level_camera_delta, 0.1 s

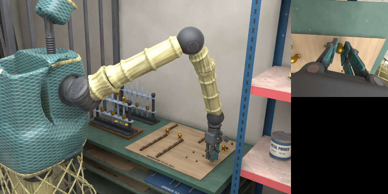R 360 854 1469, 0 100 0, -80 0 -60, 20. Base. Camera 915, 0 33 94, 100 0 0

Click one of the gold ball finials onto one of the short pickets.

R489486513500497500480 B500500500
